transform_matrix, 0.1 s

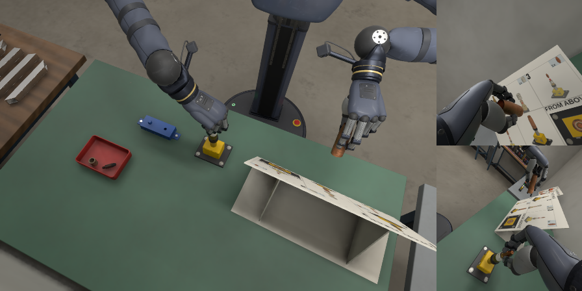R 535 -95 163, 0 -1 -100, 4 100 -1, 3, tips 13 36 124, 23 54 125, 6 54 125, -10 41 57, -22 42 51. L 519 219 243, 47 6 -88, -87 -12 -47, 20, tips 14 -28 124, 24 -63 125, 5 -62 125, -10 -43 56, -22 -42 51. Camera 909 49 830, -43 -15 -89, -33 94 0
right matrix: -0.999 0.043 -0.002 0.535 0.043 0.999 -0.006 -0.095 0.002 -0.006 -1.000 0.163; gripper: 0.003; thumb: 0.013 0.036 0.124; index: 0.023 0.054 0.125; middle: 0.006 0.054 0.125; ring: -0.010 0.041 0.057; little: -0.022 0.042 0.051
left matrix: 0.133 -0.873 0.468 0.519 -0.991 -0.119 0.060 0.219 0.003 -0.472 -0.882 0.243; gripper: 0.020; thumb: 0.014 -0.028 0.124; index: 0.024 -0.063 0.125; middle: 0.005 -0.062 0.125; ring: -0.010 -0.043 0.056; little: -0.022 -0.042 0.051

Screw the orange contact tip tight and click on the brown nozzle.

right matrix: -0.935 0.354 0.004 0.535 0.354 0.935 -0.001 -0.095 -0.004 0.001 -1.000 0.163; gripper: 0.000; thumb: 0.016 0.047 0.120; index: 0.022 0.047 0.123; middle: 0.006 0.048 0.122; ring: -0.010 0.042 0.056
left matrix: 0.133 -0.873 0.469 0.519 -0.991 -0.119 0.060 0.219 0.003 -0.473 -0.881 0.244; gripper: 0.005; thumb: 0.016 -0.046 0.119; index: 0.022 -0.053 0.122; middle: 0.005 -0.055 0.123; ring: -0.010 -0.042 0.056; little: -0.021 -0.041 0.052
